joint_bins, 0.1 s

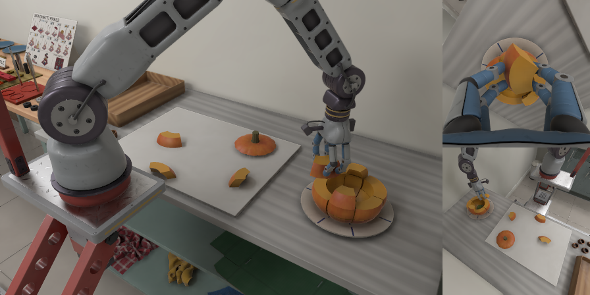R joints 41 48 95 0 38 -89, 647 -391 164, 0 0 -100, 67 74 0, 33, tips 18 -25 146, 18 25 145, -18 25 145, -18 -23 146. Torso joints 552. Base. Camera -193 -627 751, 69 49 -54, 57 -82 -2

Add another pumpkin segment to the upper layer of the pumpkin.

132 136 113 127 135 115 37 128 128 128 128 128 128 128 128 128 128 128 128 128 128 128 128
